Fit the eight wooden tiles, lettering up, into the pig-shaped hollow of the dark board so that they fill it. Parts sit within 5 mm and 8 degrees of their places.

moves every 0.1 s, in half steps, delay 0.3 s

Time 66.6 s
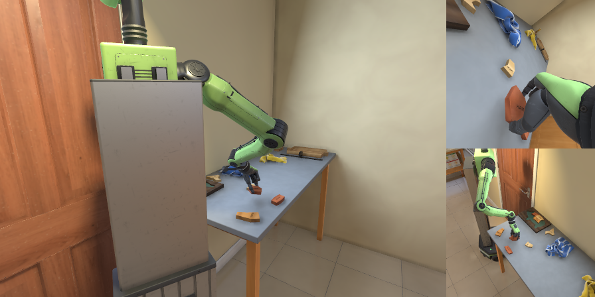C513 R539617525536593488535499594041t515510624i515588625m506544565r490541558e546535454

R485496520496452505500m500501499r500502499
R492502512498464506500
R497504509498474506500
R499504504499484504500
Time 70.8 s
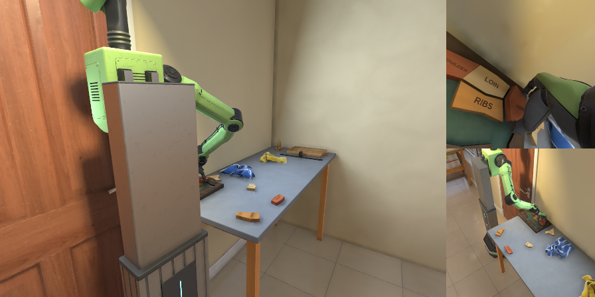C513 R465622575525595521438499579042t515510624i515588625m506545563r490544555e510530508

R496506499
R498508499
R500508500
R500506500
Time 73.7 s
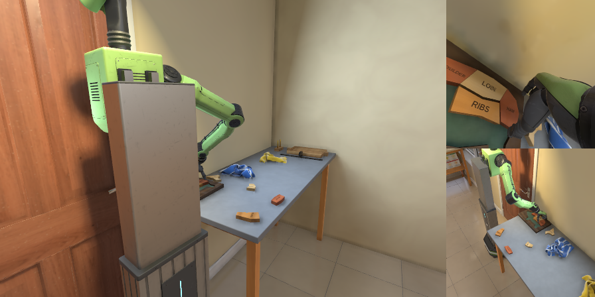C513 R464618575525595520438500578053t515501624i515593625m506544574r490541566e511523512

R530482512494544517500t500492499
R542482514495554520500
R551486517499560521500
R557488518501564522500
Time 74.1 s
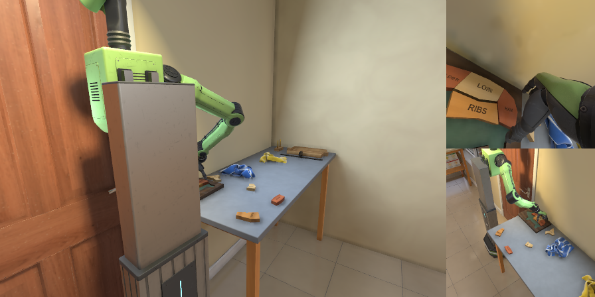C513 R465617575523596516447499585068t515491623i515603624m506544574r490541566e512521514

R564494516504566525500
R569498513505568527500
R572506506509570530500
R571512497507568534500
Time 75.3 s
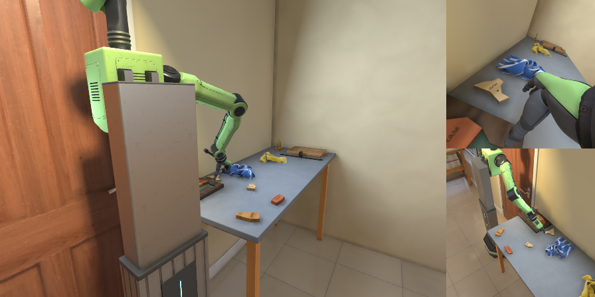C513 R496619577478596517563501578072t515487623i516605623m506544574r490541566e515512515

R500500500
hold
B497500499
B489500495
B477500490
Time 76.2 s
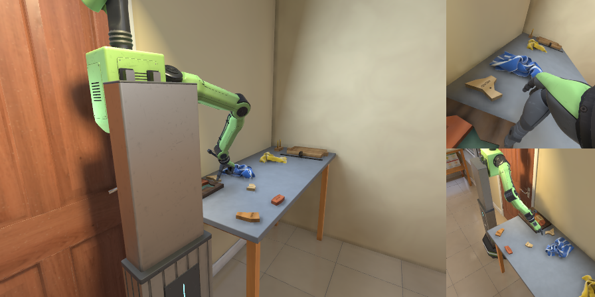C513 R505619571479596516564501576072t515487623i516605623m506544574r490541566e523512508

B433502472
B432502473
B434502474
B437502475
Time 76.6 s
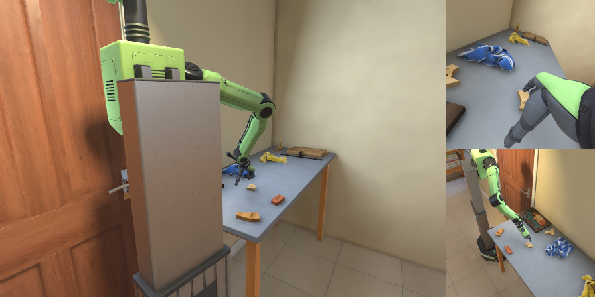C513 R531619550480596518569501572072t515487623i516605623m506544574r490541566e540512491

B443501478
B452501482
R494500504 B462501485
R494500504 B474501489
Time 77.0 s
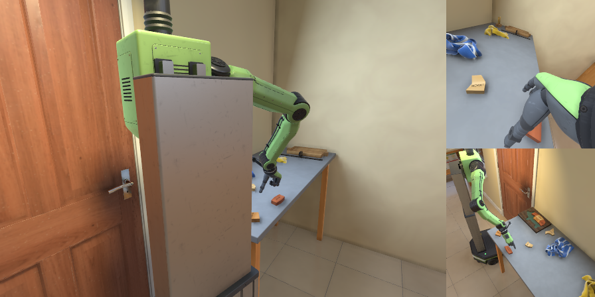C513 R560619524481596520575501567072t515487623i516605623m506544574r490541566e565512463

B487500496
hold
hold
hold
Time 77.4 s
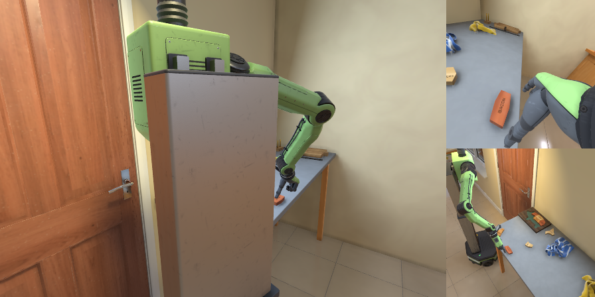C513 R574619509481596521577501563072t515487623i516605623m506544574r490541566e579512446

hold
hold
R494508523506500502500
R483520551511498506500
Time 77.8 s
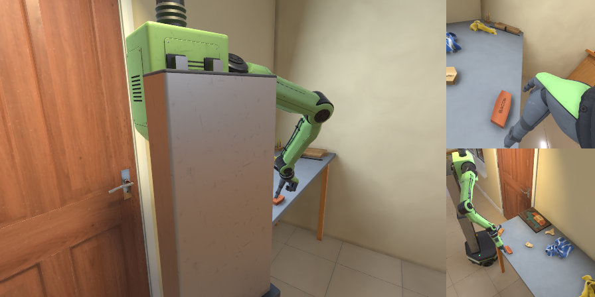C513 R573619510482596520577501564072t515487623i516605623m506544574r490541566e579512445

R475530555510498508500
R477536543509498505500
R485538526
R492536512502500501500
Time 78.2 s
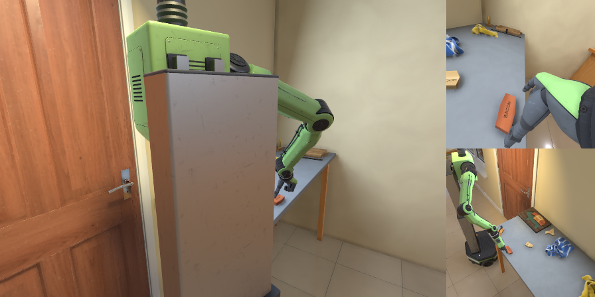C513 R571622517478594525576500565072t515487623i516605623m506544574r490541566e577523441

R497526503
R499514502
R499504502
hold
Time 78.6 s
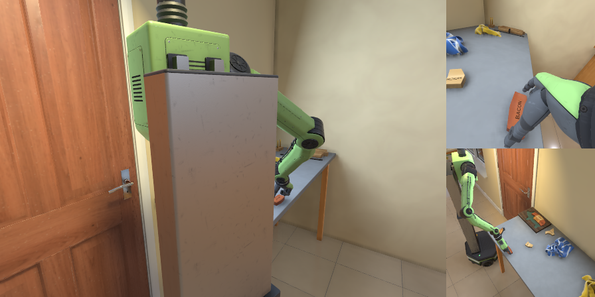C513 R569630520477594527576500565072t515487623i516605623m506544574r490541566e571534438

hold
hold
R503500499t500510502i499489502
R504500499
Rt500508501
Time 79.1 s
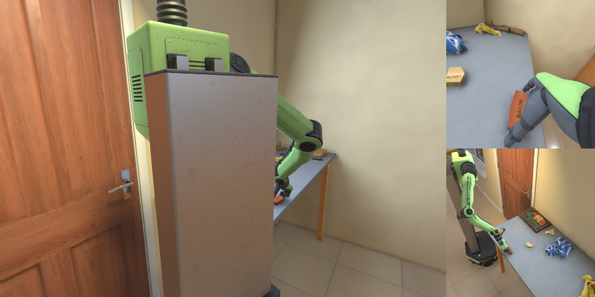C513 R569630520477594527576500565072t515487623i516605623m506544574r490541566e571535438

Rt500501500
Rt501508502i501490502m500500499r500500499
Rt501517503i501482502m500500497r500500497
Rt500523502i501478501
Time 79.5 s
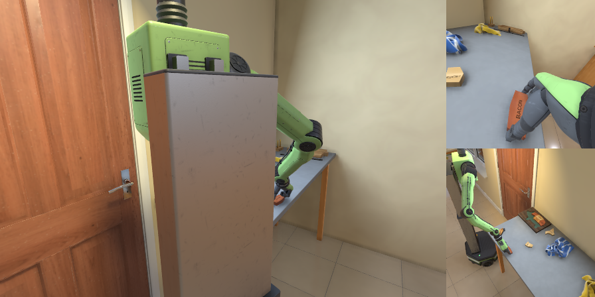C513 R569630520477594527576500565061t515495624i515597625m506544574r490541566e571535438

Rm500500497r500500497
Rm500500497r500500497
R501496498m500500497
R501482498m500500497r500500497
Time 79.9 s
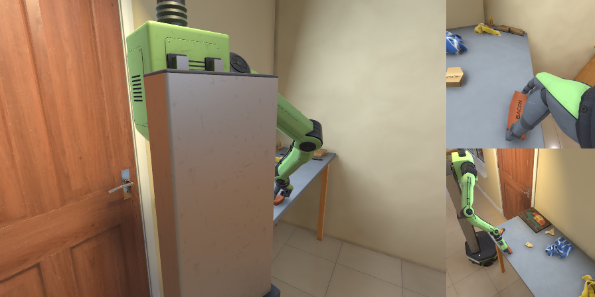C513 R569630520477594527576500565059t515496625i515595626m506544571r490541563e571535438

R499466502502502501500
R493452514504504499500t501522502m500500497r500501497
R485444526507508498500
R467444548513516498500m500500497r500501498
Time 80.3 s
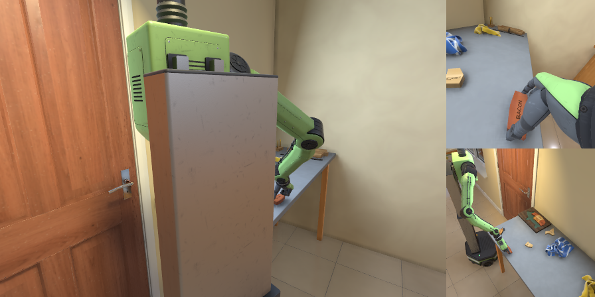C513 R569627520477593527577500564059t514496625i515595626m506544567r490541559e573531439

R450450565516524497500
R436460575516532497500m500501498r500501499
R430470573511536499500
R437488561505532504500
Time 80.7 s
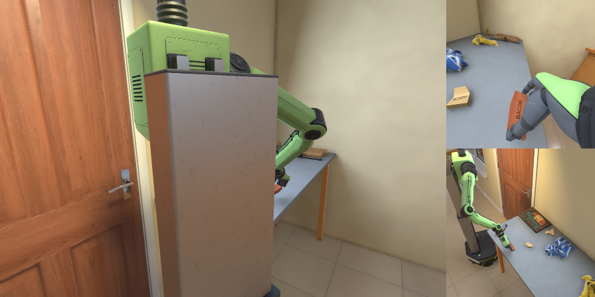C513 R564616529482591537583494555059t515496625i515595626m506544564r490542557e573528444

R448504546498526506500
R466514531496520507500
R480516521496514505500
R492510510497508503500
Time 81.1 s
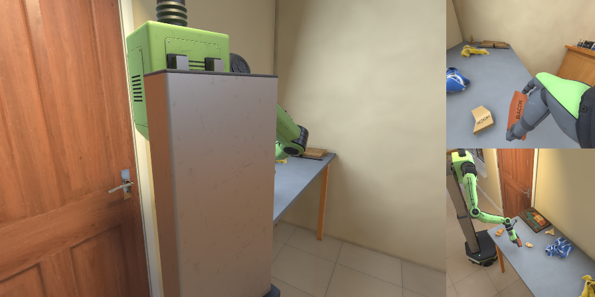C513 R551613542490589544593493535059t515496625i515595626m506545563r490543556e559543449

hold
hold
hold
B500500504
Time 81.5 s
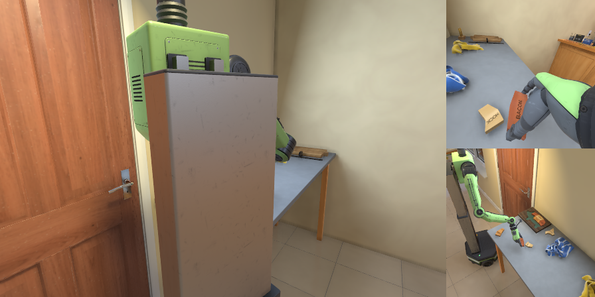C513 R548615545491590542596497528059t515496625i515595626m506545563r490543556e552547452

B499500515
B498500530
R496498501 B496500545
B496500558
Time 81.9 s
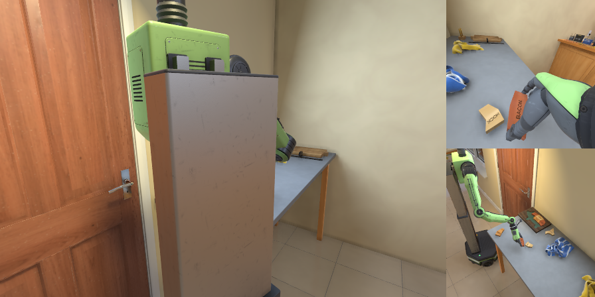C513 R546615546490590542595497530059t515496625i515595626m506545563r490543556e551547453

R494498500 B495500568
B495500574
B494500576
R500500500500498500500 B494500574
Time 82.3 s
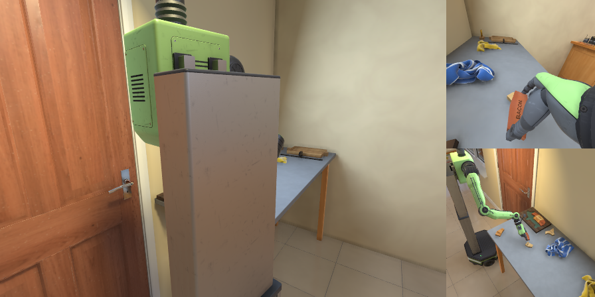C513 R519615553483590540590497544059t515496625i515595626m506545563r490543556e539547462

B495500568
B496500559
Rt502522502r500501499 B497500547
R503500499 B497500533
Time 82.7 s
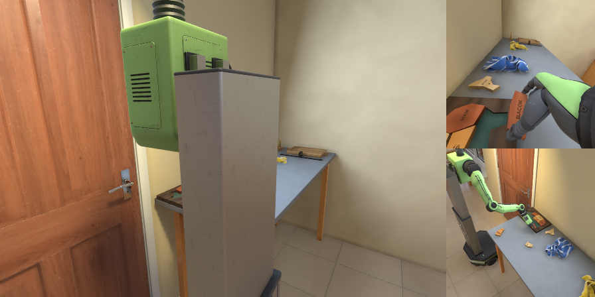C513 R482615555475590535578497563059t515496625i515595626m506545563r490543556e521547471

B498500516
R506500500500502500500
hold
R500500500
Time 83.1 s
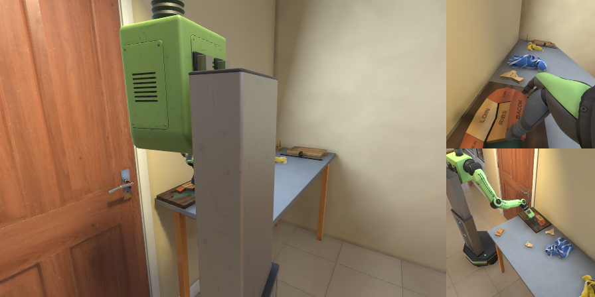C513 R464615554472590533571497571059t515496625i515595626m506545563r490544556e512547473

hold
hold
hold
R499516496494500494500
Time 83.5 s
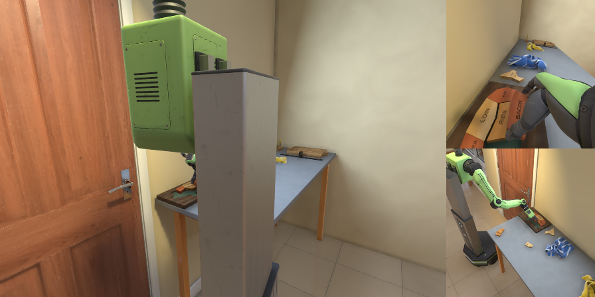C513 R466615554472590533572497570059t515496625i515595626m506545563r490544555e512547473

R500530494489500488500
R498528495491500490500
R499514497495500496500
R501506498
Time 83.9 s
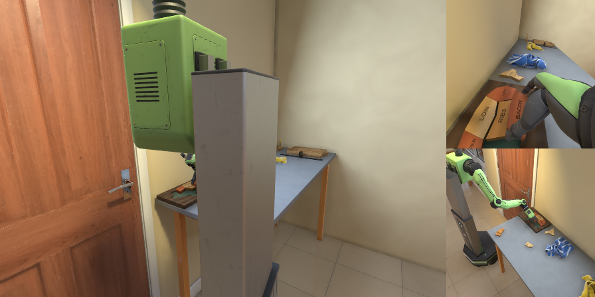C513 R466619553476592529571497570059t515496625i515595626m506545563r490544555e509549473

hold
hold
hold
hold
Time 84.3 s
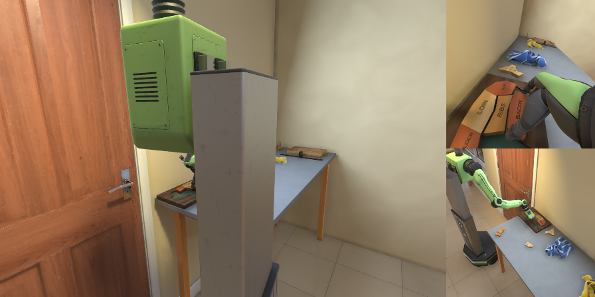C513 R466621553477594527571497570059t516496625i515595626m506545563r490544555e507550472

hold
R500506500500498500500
R499512502497498501500t500522502i501480501
R496512505
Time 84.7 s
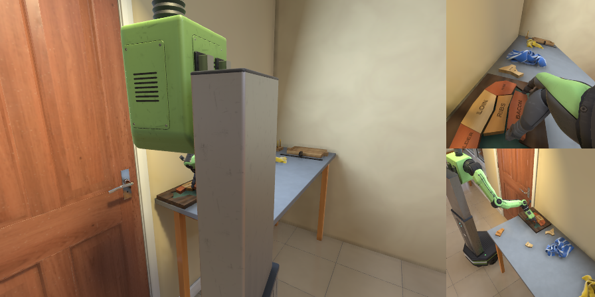C513 R466621553477594527571497570059t516496625i515595626m506545563r490544555e507550472

R494508506
R494504506500498500500
R494504504500498500500
R497506503
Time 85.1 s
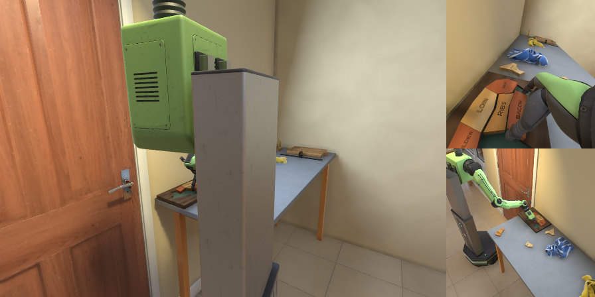C513 R465623553476594526571498571059t515496625i515595626m506545563r490544555e506551472

R499508502499500502500
R500510500
R500510500
R501508498498500499500
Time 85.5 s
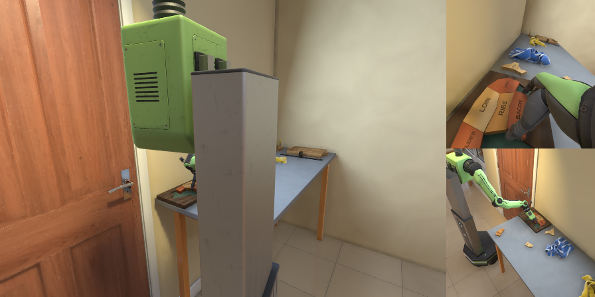C513 R464624554476594525570499571059t515496625i515595626m506545563r490544555e504551472

R501504498
hold
hold
Rt500517502i501485501
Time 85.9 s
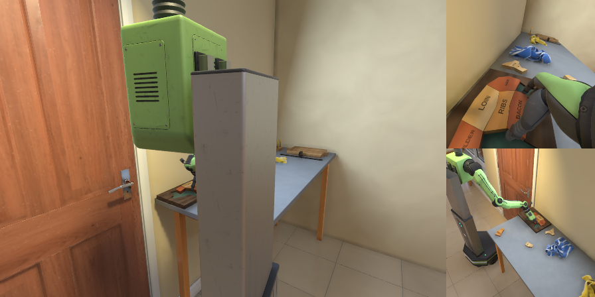C513 R464626554475594524570500571059t515496625i515595626m506545563r490544555e502552472

R500498500t500506501i500495501
Rt500499500i500501500
R500494500502500501500t500498500i500502500
R500490500t500497499i500502500
R503484499504500501500t500497499i500503500
R501478498506500502500i500504499m500500502r500499502
R501472498506500502500t500499500i500504499m500499506r500499505
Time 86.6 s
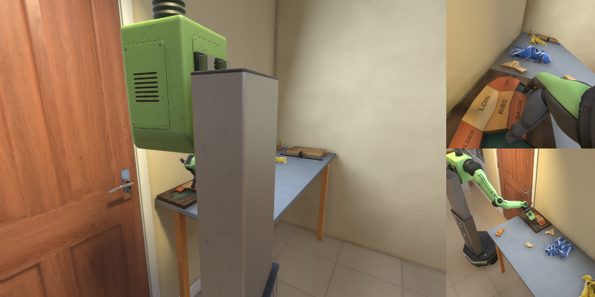C513 R465625554475594525570500571063t515493624i515598625m506545563r490544555e503551472

R501474498506500502500t500499500m500500506r500499505
R499482497m500500506r500499505
R499490497502500501500m500500505r500499505
Rm500499504r500499504
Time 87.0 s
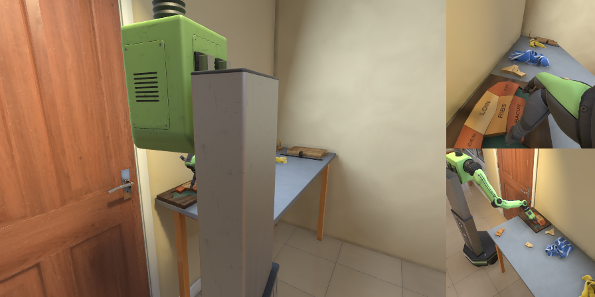C513 R465621554474592528570498571067t515491624i515602625m506544567r490542559e507550473

Rr500499503
Rm500500502r500499502
Rm500500501
Ri502501500m500500505
Rt500499500i504502500m499505523
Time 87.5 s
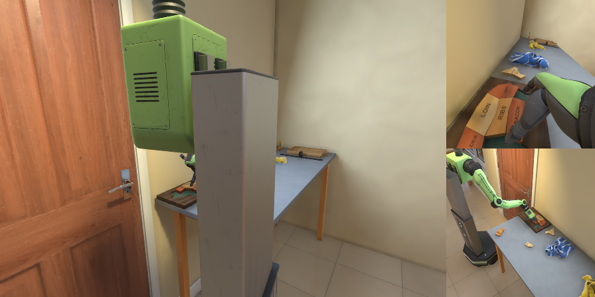C513 R465619554474592529570497571068t515490624i515603624m506543574r490541565e509549473

Rt500498500i507502500m499522542
Ri507502500m500554543
Rt500498499m501552526
Rm502539508
Rm501517500
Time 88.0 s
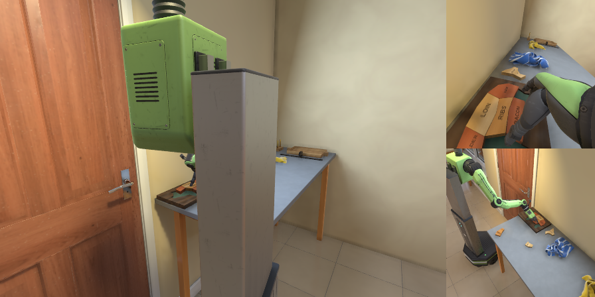C513 R465619554474592529570497571076t515489623i521605624m505555609r490540566e509549473

hold
R501496496t500510502i500496501m500495500
R511482474502492494500t500518502i500488501m500488500
R521466446503484486500t500517501i500488501m500488500
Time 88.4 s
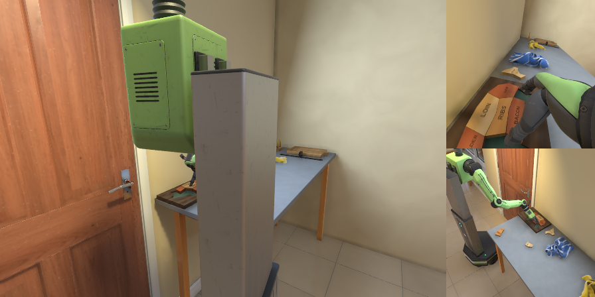C513 R465619554474592529570497571096t515488623i524606624m506605625r490540566e509549473

R532466412499478478500t500512500i500488500m500488500
R538476388495474477500t500505500i500489500m500488500
R542490377489474477500t500507500i500489500m500489500
R546500376487476476500t500510500i500501500m500499500
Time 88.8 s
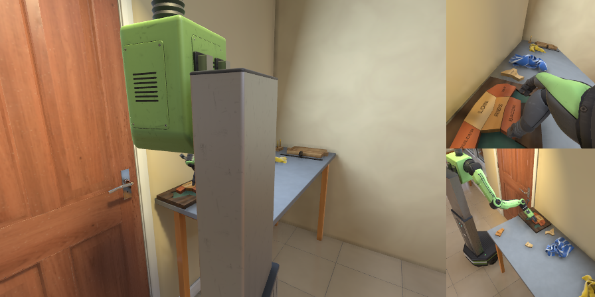C513 R468614547478593529564492576074t515505624i524594626m506593625r490540566e521544472

R550508380482478477500t500503500i500498500m500498500
R553512381480478478500t500502500i500497500m500497500
R559514383477480480500t501508499i500491499m500492499r500500498
R564516387477482480500t500499500i500501500m500499500r499500500
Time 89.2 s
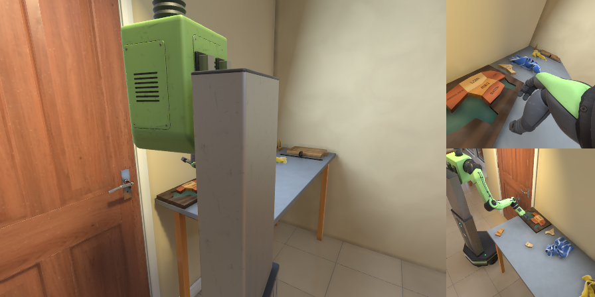C513 R476612525487597521550488586056t515512624i524584626m506583625r490540566e533537470

R563522397477486481500i500501500r500500501
R558528412478488484500i500501500r500500501
R543532436482490490500
R528532461487494495500
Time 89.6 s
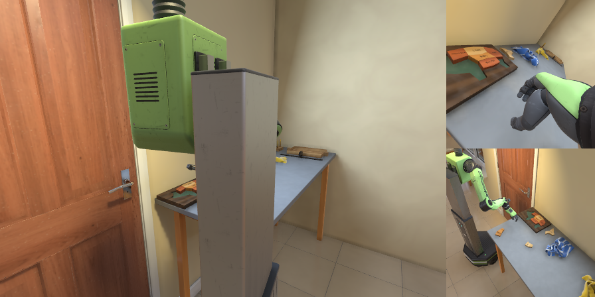C513 R491614498502600504534495594049t515516624i524581625m506579625r490540565e545529464

R513522479492496497500
hold
hold
hold
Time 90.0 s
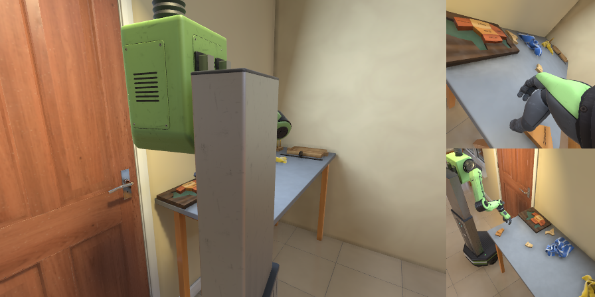C513 R499620487508599493529504596053t515513624i524581625m506581625r490540566e549529459

B496500502
R500500500 B485500506
B469500512
B455499517
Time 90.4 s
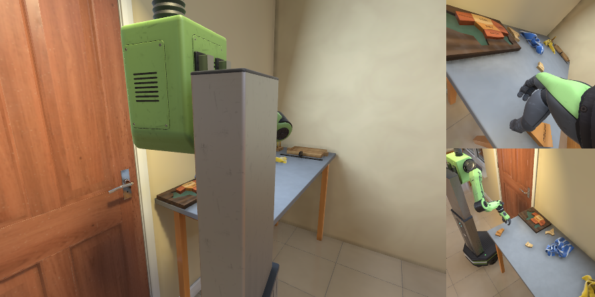C513 R499620486509599492528505596053t515513624i524581625m506581625r490540566e549529458

B446499521
B443499522
R500500500 B446499520
B456499517
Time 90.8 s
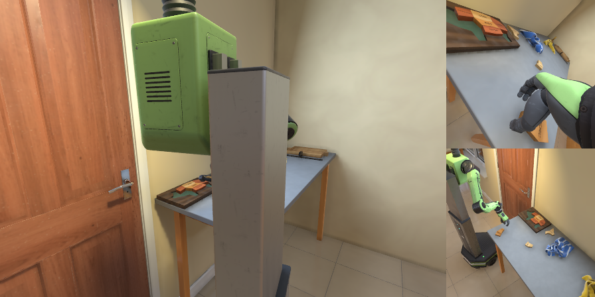C513 R507621481509599493525505597053t515513624i524581625m506581625r490540566e561529454

B470500511
hold
hold
hold
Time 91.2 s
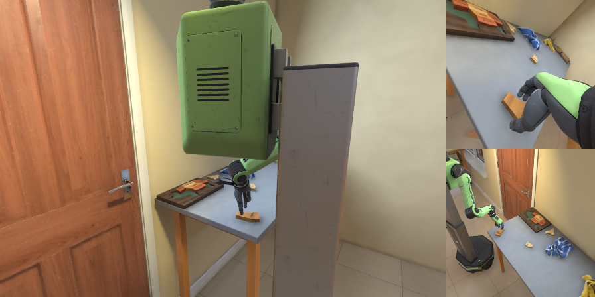C513 R520620474509599493520505598053t515513624i524581625m506581625r490540566e572529451

hold
hold
hold
R489506520504500495500
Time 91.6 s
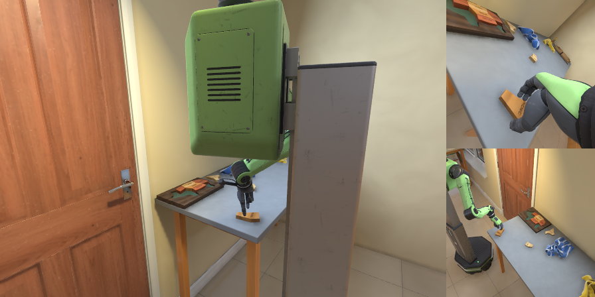C513 R521621474510599493519505598053t515513624i524581625m506581625r490540566e574529450

R476516540506500489500
R470526545502500488500
R478532533499500489500
R490532518498500495500
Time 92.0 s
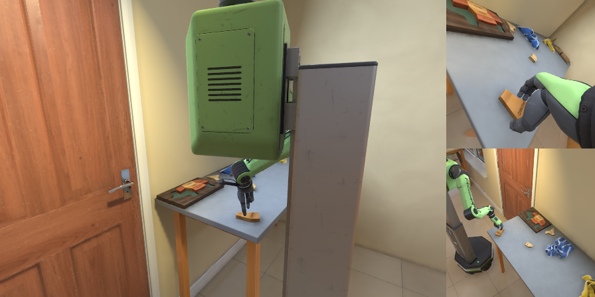C513 R521621476512599495519503598053t515513624i524581625m506581625r490540566e571534449

R497528508497500497500
R499520502498500499500
R499512502498500499500
R500504500
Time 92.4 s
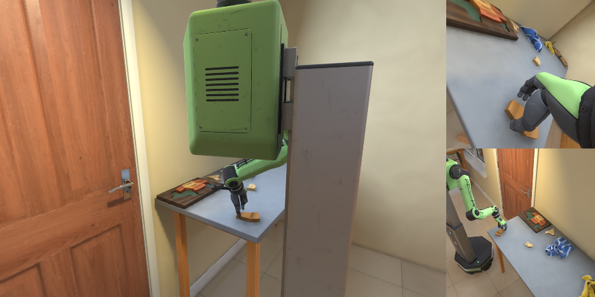C513 R517627482518598494519503598053t515513624i524581625m506581625r490540566e567541447

hold
hold
hold
R503500497500502500500t500505500i500496500m500496500
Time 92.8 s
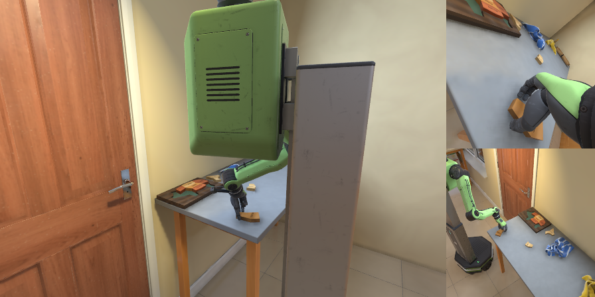C513 R517630482518598492519504598053t515513624i524581625m506581625r490540566e566543445

R506500496t500513500i500488500m500488500
Ri500488500m500488500
Rt500503500i500499500m500498500
Rt501512497i499495499m500495498r500500498
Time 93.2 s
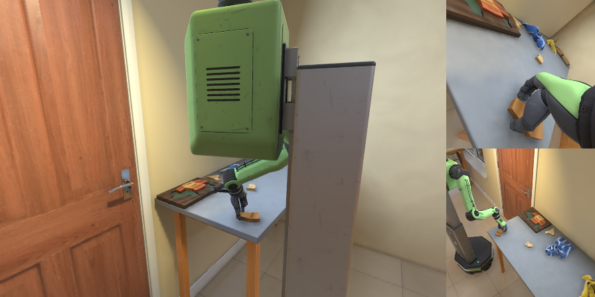C513 R517630482518598492520504598049t515515625i524579625m506579625r490540566e566543445

Rt502524493i499490498m499490496r500500497
Rt503530490i499485496m499485495r500500497
Rt503527491r500500497
Rt503528490i498484495m500483494r500500497
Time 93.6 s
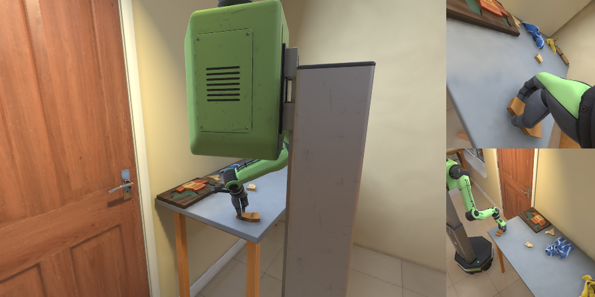C513 R518630482518598492520504598033t515524624i523572625m506572625r490540565e566543445

R500496500t503529490i498485496r500500497
R500480500504500501500r500500497
R497458503506496502500m499485495r500501497
R481442519509488503500
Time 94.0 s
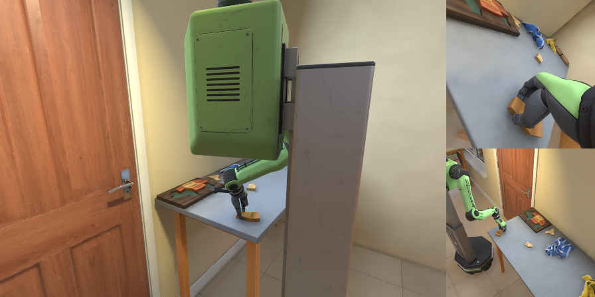C513 R518630482518598492520504598031t515525624i524570625m506571625r490540562e566543445

R461434535512476508500t502528491r500501498
R436432550511462510500
R417434556511452510500
R404438558509444510500t503526491i499487497m499486495r500501499
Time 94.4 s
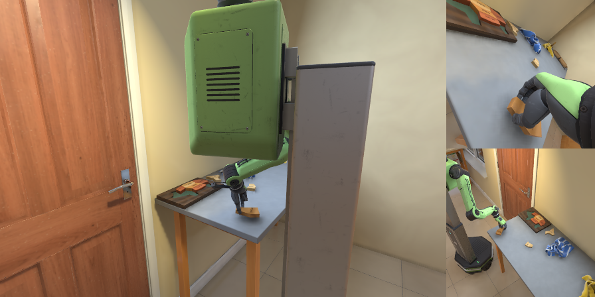C513 R516623483517599497517500599031t515525624i524570625m507571625r490541558e568537450

R400440557508440509500t503526492
R398444556508438509500t503525492i499488497m499487495r500501499
R395446559506436506500
R396446564504436508500
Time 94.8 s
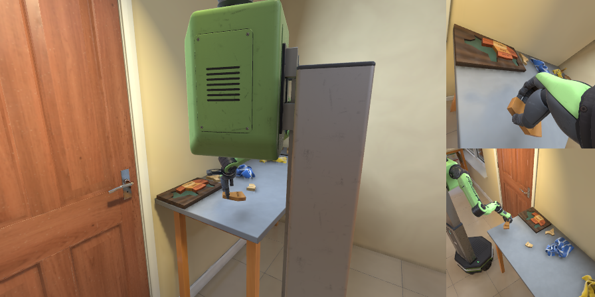C513 R500609495508599509485492599031t515525624i524570625m507571625r490542557e563524465

R398444569502438507500
R401438566501444504500
R404428558501448503500
R405420548501450503500
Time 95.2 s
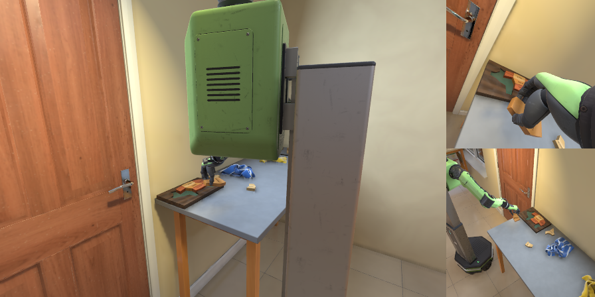C513 R479598507498599514443487581031t515525624i524570625m506571625r490543556e550505480

R407412538502454501500
R411406527501456498500
R412402516501458496500
R413400506502458494500
